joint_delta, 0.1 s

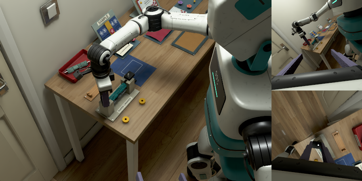R joints 79 25 -76 82 -102 98 36, 523 -123 939, 0 0 -100, 32 -95 0, 37. L joints -18 44 40 123 121 -91 106, 317 251 1059, 23 -90 -37, -95 -12 -30, 128. Torso joints 389. Base. Camera 384 616 1956, 1 -61 -79, -100 -2 0

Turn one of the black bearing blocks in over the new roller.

R510507484508514491210490 B500500500
